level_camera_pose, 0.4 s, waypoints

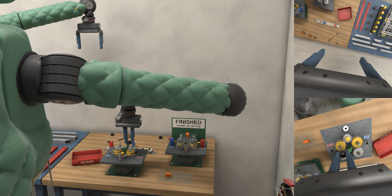R -96 575 1413, 0 100 0, -98 0 20, 19. L -304 178 1758, 0 100 0, -98 0 19, 110. Base. Camera 718, -1 26 97, 100 3 0
R476644603500600500402500520019 L424544690500600500402500519110 B500500500

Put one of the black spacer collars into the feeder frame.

R477644600500600500402500520000 L424545690
